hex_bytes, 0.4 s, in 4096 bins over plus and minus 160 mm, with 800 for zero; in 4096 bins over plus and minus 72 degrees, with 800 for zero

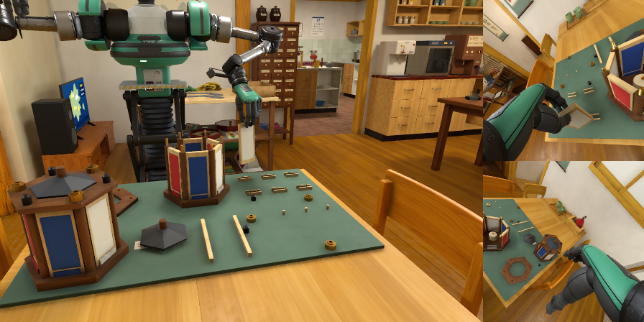R -579 -90 918, 1 100 0, 55 -1 -83, 96, tips 15 -12 123, 21 106 124, 4 106 125, -13 107 122, -28 104 102. L 14 251 1092, 0 100 -2, -57 1 82, 7, tips 16 -38 124, 21 -61 124, 4 -60 122, -10 -40 66, -21 -39 60. Base. Camera 468, 0 34 94, 100 0 0

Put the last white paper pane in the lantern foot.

800800800800800800000800800800800800800800800800800800800800800800A2EBF97C58008106E3FFF800800800800800800800800800800800800800800800800800800
